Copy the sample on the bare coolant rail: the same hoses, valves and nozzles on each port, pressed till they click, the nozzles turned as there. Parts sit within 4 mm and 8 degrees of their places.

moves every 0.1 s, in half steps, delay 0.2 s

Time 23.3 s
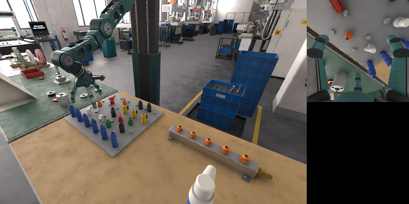C531 R412592411500600500463500407148t500416653i573542653m427542653e432509450

hold
R493496497498494501500t500506500i495497500m505497500
R484492491496486501500t500512500i490494500m510494500
R473488485492470503500t500511500i490494500m510494500
R459482480491454504500t500508500i491495500m509495500
R459480480491446504500t500506500i491495500m509495500
R463480482492444503500t500505500i491495500m509495500
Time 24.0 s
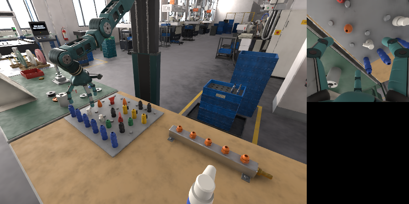C531 R408590409499600496478496402127t500428653i562536653m438536653e432509450

R471484486497442502500t500506500i491495500m509495500
R476486490499440503500t500507500i491495500m509495500
R483490490501440502500t500508500i490494500m510494500
R490494492503442501500t500508500i490494500m510494500
R493494493503442501500t500508500i490494500m510494500
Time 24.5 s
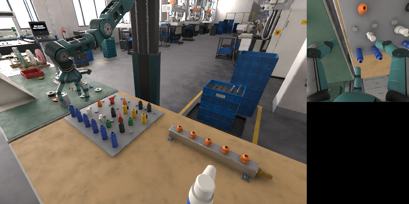C531 R400585405501600492532492405099t500438653i548528653m452528653e432509450

R494496492503442501500t500508500i490494500m510494500
R496498491503442501500t500508500i489494500m511494500
R495498489503442501500t500510500i489494500m511494500
R496500488501442502500t500512500i489493500m511493500
R494498485502444503500t500512500i495497500m505497500
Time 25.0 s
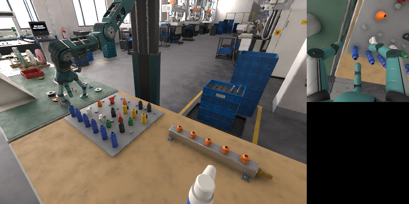C531 R398584403505600496576494435066t500451653i533519653m467519653e435514452

R495498482501444504500t500513499i494497499m506497499
R491494477500442507500t500513499
R491496477500450507500t500504499i492496498m508496498
R492496481499462506500t500510496i483490492m517490492
R495496489499476503500t500503500i500500501m500500501
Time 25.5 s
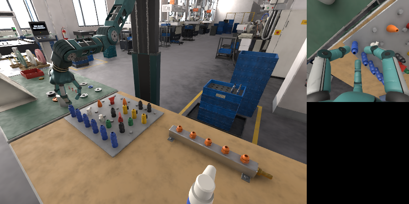C531 R396583398502600500598498483037t500471652i523513652m477513652e438518455

Rt500507499i495497498m505497498
R499500498t500497502i509505504m491505504
Rt500498501
hold
R500502500t500500501
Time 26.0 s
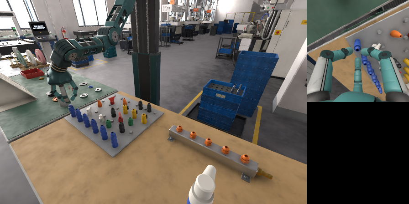C531 R395583396500600500600500497026t500476651i518510651m482510651e438519455

R500506500
R500508500
R500508500
R500510500
R500510500
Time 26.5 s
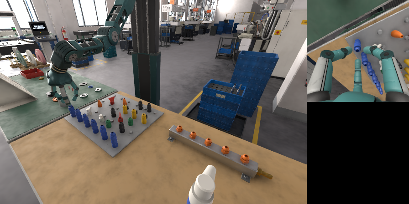C531 R395584396500600500600500497034t500475653i522513653m478513653e438518455

R500522500
R500542500
R501546502
R500532500
R500514500
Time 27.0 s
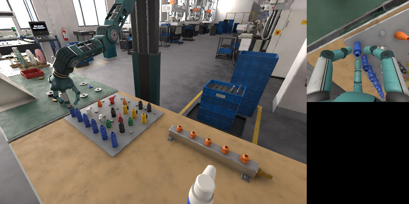C531 R395592396500600501600500497034t500475653i522513653m478513653e437516453

R500504500
hold
Rt500501500i499500500m501499500
Rt500506500i495497500m505497500
hold
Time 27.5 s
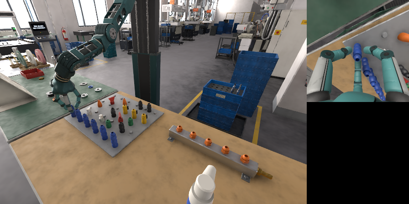C531 R395594396500600500600500497034t500475653i522513653m478513653e437515452

Rt500506500i495497500m505497500
Rt500506500i495497500m505497500
Rt500506500i495497500m505497500
Rt500502499i498499499m502499499
Rt500511494i485491491m515491491
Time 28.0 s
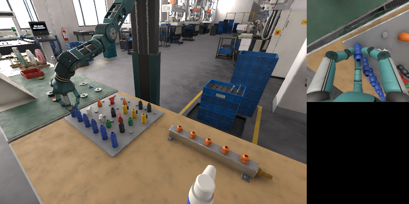C531 R395594396500600500600500497019t500483653i516509653m484509653e437515452

Rt500521487i474485481m526485481
Rt500526484i468482475m532482475
Ri469482476m531482476
hold
hold
R500478500
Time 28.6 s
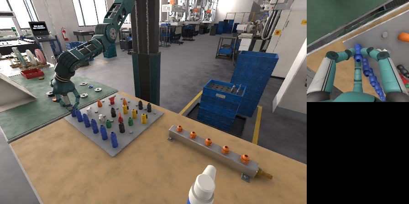C531 R395594396500600500600500497015t500485652i514508652m486508652e437515452

R499450498
R500422500
R501404502
R501414502
R501436502
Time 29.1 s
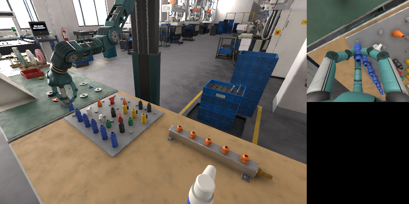C531 R395582396500600500600500497015t500485652i514508652m486508652e438518455

R500466500
hold
hold
hold
R500498500
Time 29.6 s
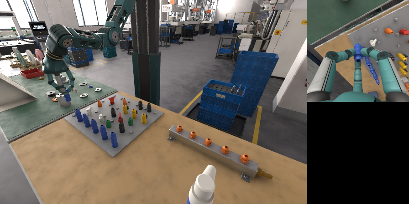C531 R395571396500600500600500497015t500485652i514508652m486508652e438519456

R500488500e500490500
R500474500e501476502
R500464500e501464502
R500466500e501464502
R500476500e501474502
hold
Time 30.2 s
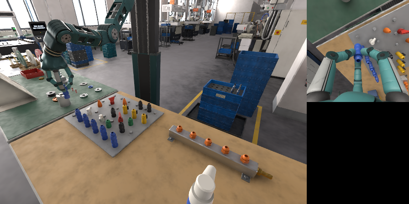C531 R395565396500600500600500497015t500485652i514508652m486508652e438512456

hold
hold
hold
hold
B500500501
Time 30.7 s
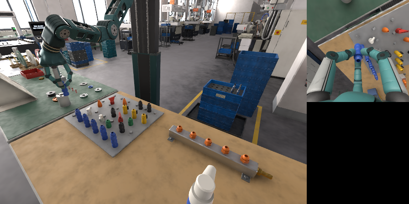C531 R395563396500600500600500497015t500485652i514508652m486508652e438511456

B500500506
B500500513
B500500521
R502500499 B500500528
B500500535
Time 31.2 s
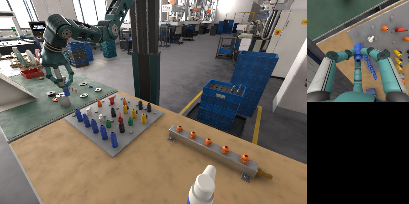C531 R399563393500600500600500500015t500485652i514508652m486508652e441511454

B500500541
R503500501 B500500547
B500500553
B500500559
R502500499 B500500564
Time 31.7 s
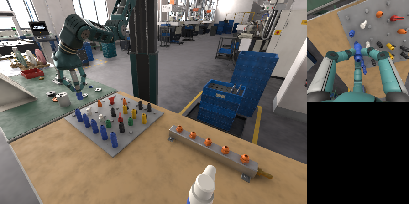C531 R423563384500600500599500516015t500485652i514508652m486508652e454511451

B500500569
B500500573
B500500576
R501498502 B500500579
B500500582
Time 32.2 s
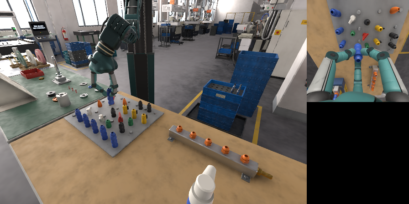C531 R463563376500600500591500541015t500485652i514508652m486508652e476511449

B500500584
B500500586
R500500500 B500500586
B500500587
B500500585
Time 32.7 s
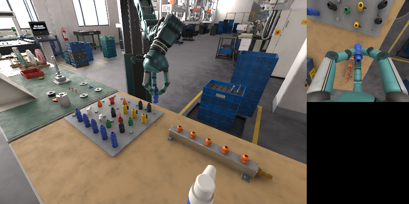C531 R507563380500600500576500565015t500485652i514508652m486508652e496511453

B500500584
Ri470483478 B500500582
B500500580
B500500577
B500500573
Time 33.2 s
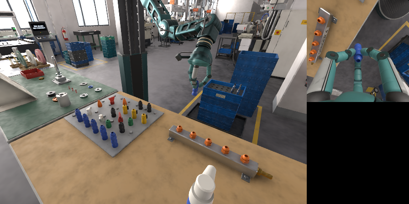C531 R556563401500600500550500587015t500485652i514508652m486508652e524511468

B500500569
B500500564
B500500560
B500500553
R499500498 B500500547
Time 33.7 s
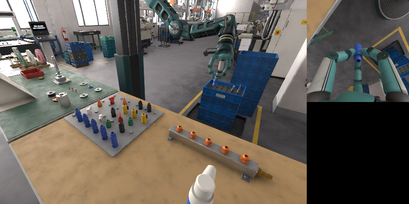C531 R584563424500600500529500596015t500485652i514508652m486508652e536511480

B500500541
B500500535
R499498498 B500500528
B500500520
R499500498 B500500513
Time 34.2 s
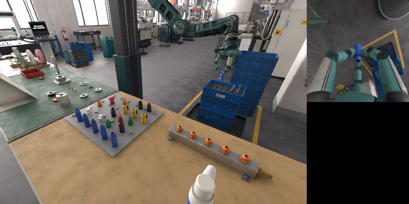C531 R599563443500600500513500599015t500485652i514508652m486508652e544511492

R498500497
B503500498
B508500488
B515500476
B521499465
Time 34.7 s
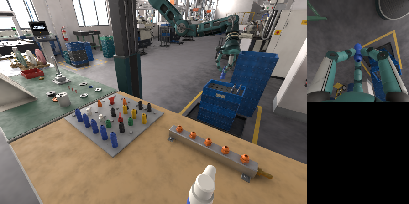C531 R602562446500600500511500599015t500485652i514508652m486508652e546511494

R504504495 B528499455
B534498448
R499502496 B539498440
B543497433
B547497428
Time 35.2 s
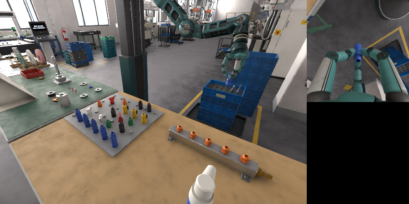C531 R598563415500600500528500596015t500485652i514508652m486508652e552511473

B549497424
B551496421
B552496418
B552496420
R497500499 B551496422
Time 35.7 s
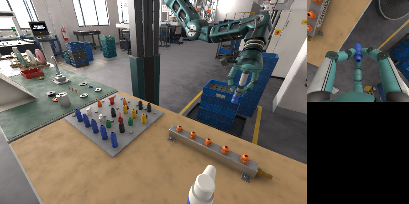C531 R582563369500600500554500584015t500485652i514508652m486508652e553511437

B549496425
B547497429
B543497435
B538497441
R499498503 B533498449
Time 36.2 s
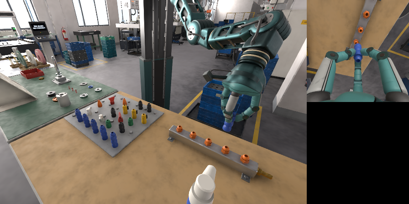C531 R554563331500600501575500566015t500485652i514508652m486508652e545511404

B527498460
B521499468
B515499478
R502496503 B508499488
R505498504i470484478 B502499493
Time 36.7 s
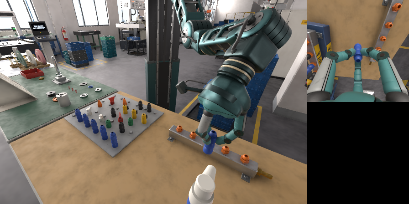C531 R535563314500600501584499554015t500485652i514508652m486508652e537511388

B500499487
Ri470484478 B500499474
R496498501i470484478 B500499460
R493500497i470484478 B499499449
R493502497i470484478 B500499440
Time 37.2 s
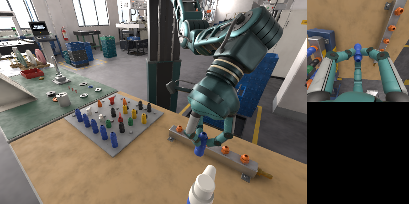C531 R528563313500600500587500550015t500485652i514508652m486508652e535511387

Ri470484478 B500499433
Ri470484478 B500499428
Ri470484478 B499499424
R498498501i470484478 B499499422
Ri470484478 B500499423
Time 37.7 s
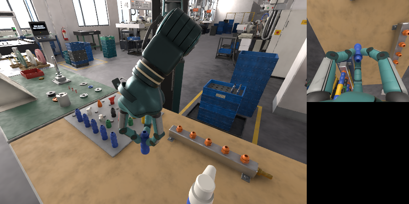C531 R486563317500600500597500525015t500485652i514508652m486508652e511511386

Ri470484478 B500499427
Ri470484478 B499499432
R502500499i470485478 B499499440
Ri470485478 B499499448
R504498499i470485478 B499499459
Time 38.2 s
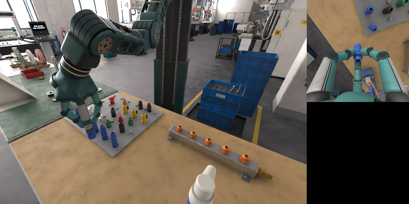C531 R447563331500600500600500499015t500485652i514508652m485508652e489511392

Ri470485478 B499499472
R503500498i470485478 B500499485
R503500498i470485478
Ri470485478
R502500499i470485478
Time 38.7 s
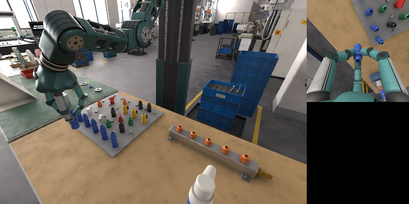C531 R435563338500600500599500489015t500485652i514508652m485508652e483511395

Ri470485478
Ri470485478m531481476
Ri470485478m531481476
Ri470485478m531481476
Rt499525484i470485478m531481476
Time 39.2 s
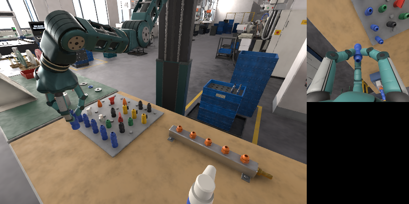C531 R435563338500600500599500490015t500485652i514508652m486508652e483511394

Rt499525484i470485478m531481476
Rt499525484i470485478m531481476
R512502504500498500500i470485478m531481476 B500500500
R533504509500494500500i470485478m531481476
R562508516500490500500i470485478m531481476
R588512522500486500500i470485478m531481476
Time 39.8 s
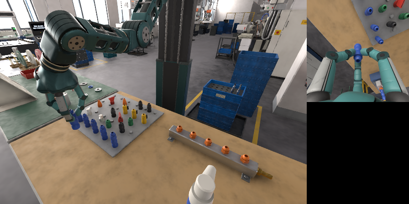C531 R436563338500600500600500490015t500485652i514508652m486508652e483512395

R603516526500484500500i470485478m531481476
R609516527500484500500i470485478m530481476
R606516527502484499500i470485478m530481476
R605516525502482499500i470485478m530481476
R605516525501482497500i470485478m530481476
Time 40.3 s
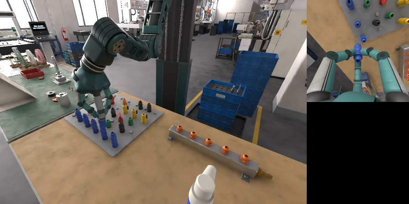C531 R462566345499600500600501504015t500485652i514508652m485508652e500527408

R606516527501484497500i470485478m530481476
R606516527500484500500i470485478m530481476
R606516527500482500500i470485478m530481476
R606516527502482499500t499525485i470485479m530481477
R606516527502484499500t499525485i470485479m530481476
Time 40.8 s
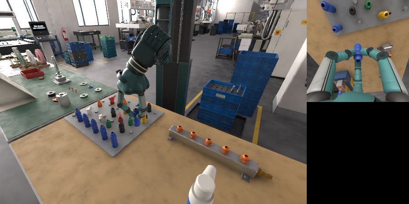C531 R490571352499600500598501520015t500485652i514508652m485508652e512533419

R605516525501484497500t499525485i470485479m530481476
R605516525499482498500t499525485i470485479m530481476
R595514525499484498500t499525485i470485479m530481476
R574510519502488499500t499525485i470485479m530481476
R546506510502492499500t499525485i470485479m530481476
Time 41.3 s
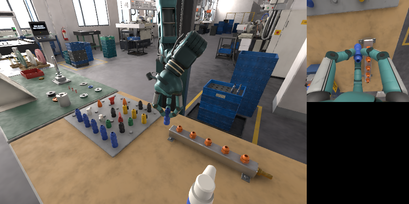C531 R516574358499600500594501534015t500485652i514508652m485508652e518535426

R519502504t499525485i470485479m530481476
Rt499525485i470485479m530481476
R497500499t499525485i470485479m530481476
Rt499525485i470486479m530481476
Rt499525485i470486479m530481476
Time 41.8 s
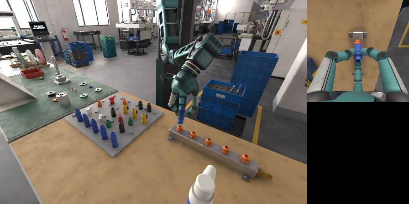C531 R527576361500600500592501540015t500485652i514508652m485508652e521536428

R500502500t499525485i470486479m530481476
R501514497501500497500t499525485i470486479m530481476
R499526498501500494500t499525485i470486479m530481476
R499528498t499525485i470486479m530481476
R498522501t499525485i470486479m530481476
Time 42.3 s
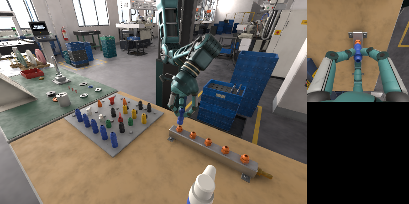C531 R527578360501600500592499540015t500485652i514508652m485508652e520536428

R500516500t499525485i470486479m530481476
R500514500t499525485i470486479m530481476
R500514500t499525485i470486479m530481476
R501512502t499525485i470486479m530480476
R499512503t499525485i470486479m530481476
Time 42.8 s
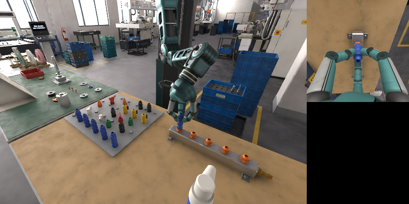C531 R526583360502600500592498540015t500485652i514508652m485508652e520536429

R499514503t499525485i470486479m530480476
R499514503t499525485i470486479m530480476
Rt499525485i470486480m530480476
Rt499525485i471486480m530480476
Rt499525485i471486480m530480476
R501502497500500500500t499525485i471486480m530480476
Rt499525485i471486480m530480476
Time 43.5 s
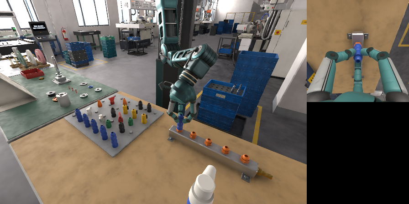C531 R527584360502600499592498540015t500485652i514508651m485508652e520536429

Rt499525485i470486480m530480476
Rt499525485i470486480m530480476
R500500500t499525485i470486480m530480476
Rt499525485i470486480m530480476
Rt499525485i471486480m530480476
Rt499525485i470486480m530480476
Rt499524486i472487481m529481478
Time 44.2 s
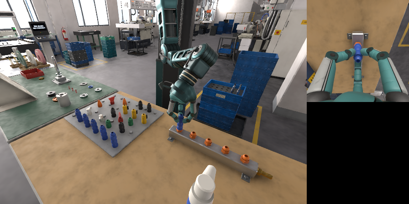C531 R527584360502600500592498540015t500485652i514508652m485508652e520536429

Rt500512494i485493492m515490491
Rt500499500i500500501m501500500
Ri501500500m499500500
Rt500499500i501501500m499500500
Rt500499499i501501499m499501499
Rt500497499i502501499m498501499
Rt500493500i506504500m494503500
hold
Rm497502501
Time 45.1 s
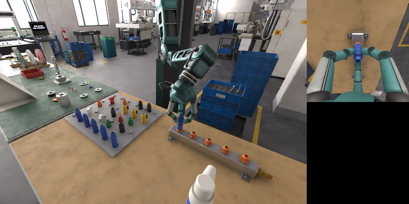C531 R527584360502600499592498540023t500480651i517510652m482510652e520536429

hold
R500486500503500501500
R500466500
R491440501500502500500
R480420509500504500500
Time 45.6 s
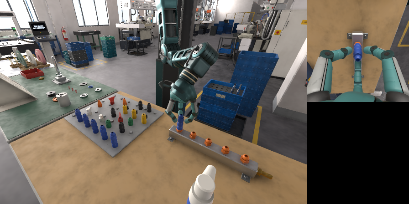C531 R527580360502600500592498540034t500475652i522513652m478513653e520536428

R456426521501508502500
R428454533501512502500
R407484542501514502500
R401504544501514502500
R403516543501514502500
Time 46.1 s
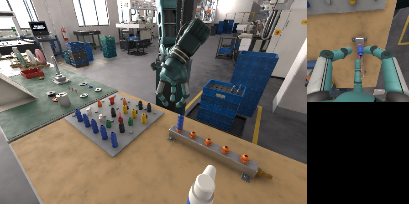C531 R512566367502600500595499532034t500475652i522513652m478513653e516537431

R406522543501516502500
R407526542501516502500
R407528542501514502500
R407528542499514503500
R405528541499516503500
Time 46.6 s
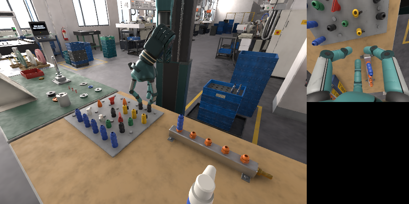C531 R487572378502600501598498519034t500475652i522513652m478513653e511539442

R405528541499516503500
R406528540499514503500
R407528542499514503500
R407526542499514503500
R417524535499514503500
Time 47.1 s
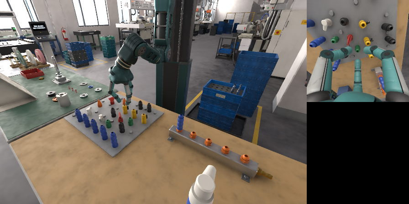C531 R464578388501600500600499506034t500475652i522513652m478513653e510539446

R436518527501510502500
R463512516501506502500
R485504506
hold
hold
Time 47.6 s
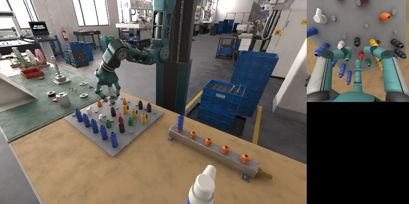C531 R447583396501600500600499497034t500475652i522513652m478513653e507539444

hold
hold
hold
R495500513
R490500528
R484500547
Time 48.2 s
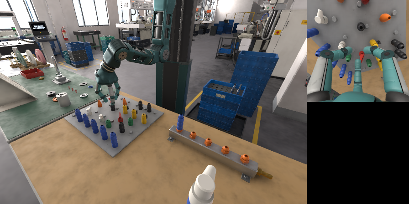C531 R447583396500600500600500497034t500475652i522513652m478513653e507539445

R480500560
R483500553
R487500538
R493500522
hold
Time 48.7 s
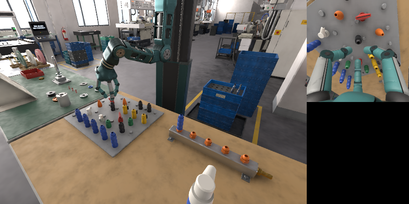C531 R443583408500600500600500497034t500475652i522513652m478513653e510539449

hold
hold
R500520500
R500538500
R500546500
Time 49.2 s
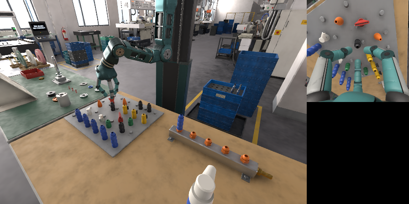C531 R443583410500600500600500497034t500475652i522513652m478513653e511539450

R499544498
R500544500
R500542500
R500534500
R500520500
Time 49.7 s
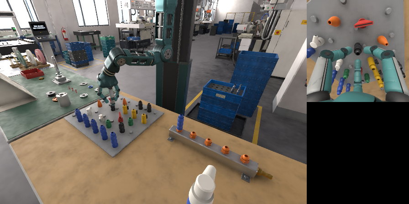C531 R443595410501600500600499497034t500475652i522513652m478513653e512539451

R500508500
hold
hold
Rt500502500i498499500m503498499
Rt500504500i496498500m505497499
